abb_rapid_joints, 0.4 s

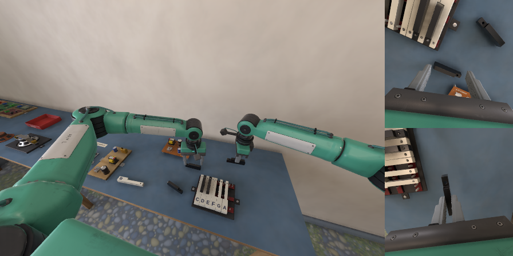R joints 87 26 -93 95 86 -85 -25, 596 -72 117, 0 0 -100, 100 6 0, 11. L joints 87 38 -97 109 85 -82 -93, 531 136 94, -1 -1 -100, -26 96 0, 71. Torso joints 600. Base. Camera 140 25 624, 76 22 -61, 28 -96 0
T_ROB_R: MoveAbsJ [86.6,26.3,-93.1,94.7,86.3,-85.4,-24.8], vmax, fine, tool0;
T_ROB_R: g_MoveTo 11.2;
T_ROB_L: MoveAbsJ [86.8,37.7,-97.5,109.4,84.9,-81.8,-92.5], vmax, fine, tool0;
T_ROB_L: g_MoveTo 70.9;
Set_torso [599.8];
Set_base [0.0,0.0,0.0];

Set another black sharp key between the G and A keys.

T_ROB_R: MoveAbsJ [85.9,26.6,-92.2,101.5,85.3,-86.7,12.1], vmax, fine, tool0;
T_ROB_R: g_MoveTo 0.0;
T_ROB_L: MoveAbsJ [86.9,38.5,-97.4,108.3,84.9,-81.9,-93.2], vmax, fine, tool0;
T_ROB_L: g_MoveTo 80.1;
Set_torso [598.9];
Set_base [0.1,0.0,0.0];
